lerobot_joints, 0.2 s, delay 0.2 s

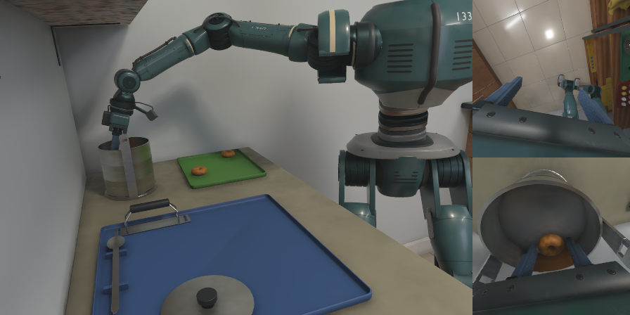R joints 48 111 -86 65 116 -47 -169, 164 -819 123, 15 -29 -94, 88 47 -1, 58. L joints 98 78 -83 113 -83 102 -144, 380 373 241, 0 0 -100, 0 -100 0, 110. Torso joints 395. Base. Camera 1015 -265 388, -93 -21 -30, -20 98 -7
{"right_j1.pos": 48.0, "right_j2.pos": 111.4, "right_j3.pos": -86.3, "right_j4.pos": 64.5, "right_j5.pos": 116.4, "right_j6.pos": -46.7, "right_j7.pos": -169.1, "right_grip.pos": 53, "left_j1.pos": 97.6, "left_j2.pos": 78.3, "left_j3.pos": -83.4, "left_j4.pos": 113.3, "left_j5.pos": -82.9, "left_j6.pos": 102.3, "left_j7.pos": -144.2, "left_grip.pos": 100, "t1.pos": 394.8, "forward.pos": 0.0, "left.pos": 0.0, "turn_left.pos": 0.0}

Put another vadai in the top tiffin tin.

{"right_j1.pos": 45.2, "right_j2.pos": 116.8, "right_j3.pos": -78.4, "right_j4.pos": 67.4, "right_j5.pos": 115.8, "right_j6.pos": -54.5, "right_j7.pos": -168.2, "right_grip.pos": 56, "left_j1.pos": 97.6, "left_j2.pos": 78.4, "left_j3.pos": -83.4, "left_j4.pos": 113.3, "left_j5.pos": -82.9, "left_j6.pos": 102.2, "left_j7.pos": -144.2, "left_grip.pos": 100, "t1.pos": 395.0, "forward.pos": 0.1, "left.pos": 0.0, "turn_left.pos": 0.0}
